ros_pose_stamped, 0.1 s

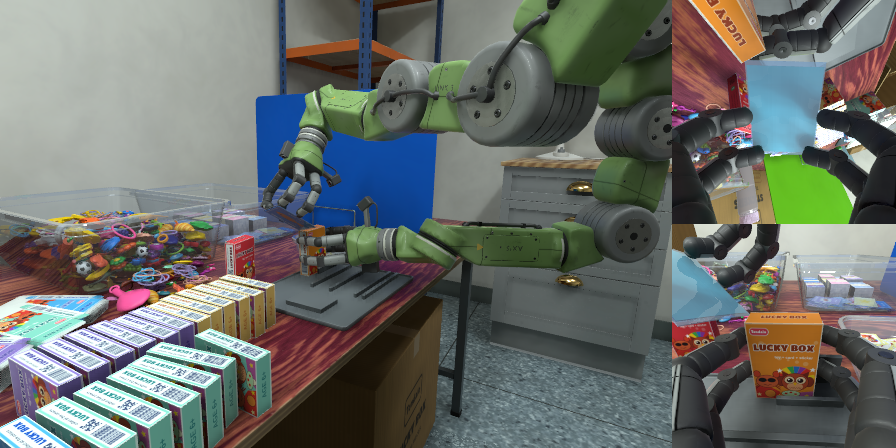R 556 -34 61, 99 5 -14, 5 -100 2, 59, tips 18 -37 147, 18 37 146, -18 37 147, -18 -38 147. L 571 52 134, -2 61 -80, -89 35 29, 52, tips 18 34 132, 18 -34 132, -18 -25 129, -18 25 129. Base. Camera 98 622 269, 52 -83 -20, -85 -53 1
right_pose: {position: {x: 0.5561, y: -0.0343, z: 0.0609}, orientation: {x: -0.755, y: -0.025, z: -0.655, w: 0.011}}
right_gripper: {position: 0.0587}
right_thumb: {thumb_x: 0.0182, thumb_y: -0.0373, thumb_z: 0.1467}
right_index: {index_x: 0.0184, index_y: 0.0374, index_z: 0.1464}
right_middle: {middle_x: -0.0184, middle_y: 0.0370, middle_z: 0.1465}
right_ring: {ring_x: -0.0184, ring_y: -0.0378, ring_z: 0.1466}
left_pose: {position: {x: 0.5710, y: 0.0518, z: 0.1340}, orientation: {x: -0.498, y: 0.806, z: 0.277, w: 0.160}}
left_gripper: {position: 0.0517}
left_thumb: {thumb_x: 0.0184, thumb_y: 0.0340, thumb_z: 0.1317}
left_index: {index_x: 0.0184, index_y: -0.0337, index_z: 0.1317}
left_middle: {middle_x: -0.0184, middle_y: -0.0249, middle_z: 0.1289}
left_ring: {ring_x: -0.0184, ring_y: 0.0247, ring_z: 0.1292}
base: {forward: 0.0000, left: 0.0000, turn_left: 0.000}

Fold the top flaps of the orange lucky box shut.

right_pose: {position: {x: 0.5563, y: -0.0344, z: 0.0607}, orientation: {x: -0.755, y: -0.025, z: -0.655, w: 0.011}}
right_gripper: {position: 0.0437}
right_thumb: {thumb_x: 0.0182, thumb_y: -0.0343, thumb_z: 0.1464}
right_index: {index_x: 0.0184, index_y: 0.0322, index_z: 0.1464}
right_middle: {middle_x: -0.0184, middle_y: 0.0328, middle_z: 0.1462}
right_ring: {ring_x: -0.0184, ring_y: -0.0330, ring_z: 0.1463}
left_pose: {position: {x: 0.5712, y: 0.0507, z: 0.1333}, orientation: {x: -0.498, y: 0.806, z: 0.277, w: 0.160}}
left_gripper: {position: 0.0363}
left_thumb: {thumb_x: 0.0184, thumb_y: 0.0287, thumb_z: 0.1303}
left_index: {index_x: 0.0184, index_y: -0.0246, index_z: 0.1291}
left_middle: {middle_x: -0.0184, middle_y: -0.0247, middle_z: 0.1288}
left_ring: {ring_x: -0.0184, ring_y: 0.0251, ring_z: 0.1292}
base: {forward: -0.0001, left: 0.0000, turn_left: 0.000}
